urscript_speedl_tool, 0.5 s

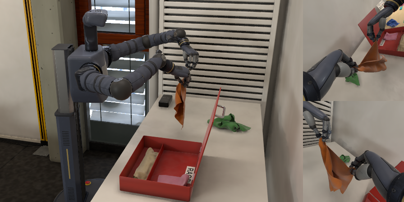R 168 615 1772, 17 91 38, 96 -23 14, 0, tips 15 44 123, 22 55 125, 4 53 124, -13 49 122, -27 52 110. L 216 591 1959, -2 97 -26, -59 20 78, 0, tips 15 -42 125, 22 -52 126, 4 -51 126, -12 -47 122, -28 -49 110. Base. Camera 1747, 0 38 93, 100 0 0

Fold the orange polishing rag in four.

speedl(in_tool([0.009, 0.002, -0.039, 0.09, -0.13, -0.10]), a=5) # right
rq_move(255) # right
set_thumb([0.000, 0.000, 0.000]) # right
set_index([0.000, 0.000, 0.000]) # right
set_middle([0.000, 0.000, 0.000]) # right
set_ring([0.000, 0.000, 0.000]) # right
set_little([0.000, 0.000, 0.000]) # right
speedl(in_tool([-0.001, 0.005, 0.012, 0.03, -0.02, -0.16]), a=5) # left
rq_move(255) # left
set_thumb([0.000, 0.000, 0.000]) # left
set_index([0.000, 0.000, 0.000]) # left
set_middle([0.000, 0.000, 0.000]) # left
set_ring([0.000, 0.000, 0.000]) # left
set_little([0.000, 0.000, 0.000]) # left
set_base([0.000, 0.000, 0.000])
